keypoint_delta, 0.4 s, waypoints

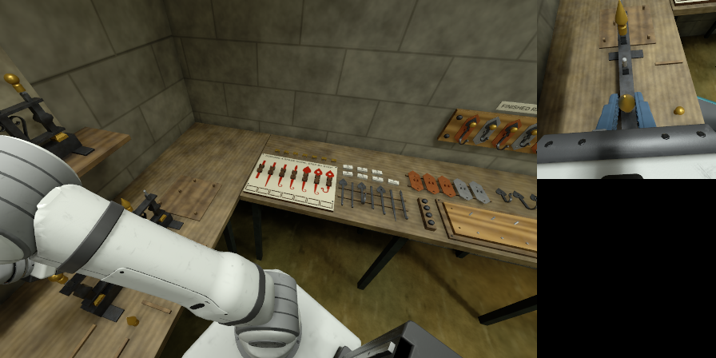R -506 538 281, 20 73 65, 96 -1 -28, 22. Base. Camera 773, 0 70 72, 100 0 0

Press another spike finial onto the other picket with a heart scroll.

R500500500486500504513500496 B500500500
